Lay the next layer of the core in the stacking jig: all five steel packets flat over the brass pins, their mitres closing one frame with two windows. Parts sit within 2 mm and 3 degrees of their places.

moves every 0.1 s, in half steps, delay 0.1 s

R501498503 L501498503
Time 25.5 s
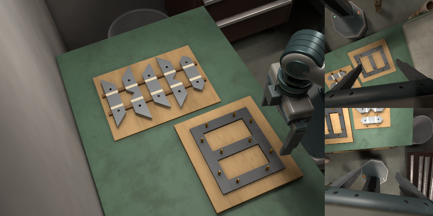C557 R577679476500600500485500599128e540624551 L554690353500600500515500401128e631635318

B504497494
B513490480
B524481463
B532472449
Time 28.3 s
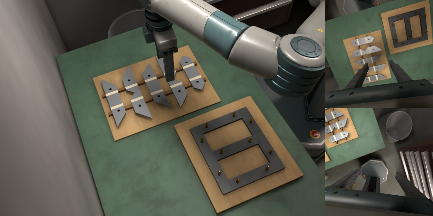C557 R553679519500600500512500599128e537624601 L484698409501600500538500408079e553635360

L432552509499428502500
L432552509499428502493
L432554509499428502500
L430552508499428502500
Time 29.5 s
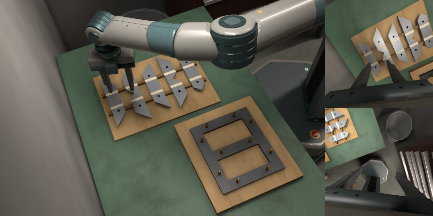C557 R553679519500600500512500599128e538624601 L448726413501600500599499510058e528644384

L463546505499458502500
L474538504499470502500
L488526503499484502500
L495516502
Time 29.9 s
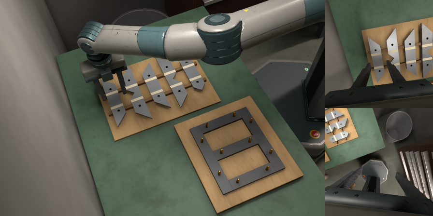C557 R553679519500600500512500599128e538624601 L441735414501600500593499536058e522651393

L501508503499498502500
hold
hold
hold
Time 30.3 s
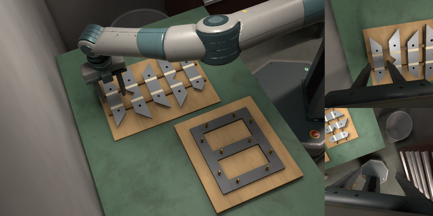C557 R553679519500600500512500599128e538624601 L441737414501600500593499537058e522652393

hold
hold
L504494502
L505494503
L505494503
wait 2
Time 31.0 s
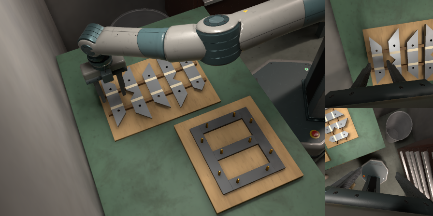C557 R553679519500600500512500599128e538624601 L441736414501600500593500537058e522651393

L500506504
L499518506501500503500
L499528506
L501530503
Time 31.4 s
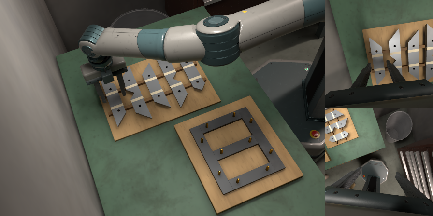C557 R553679519500600500512500599128e537624601 L441738414500600500593500537058e522652393

L501524503
L504518502
L503510503
hold
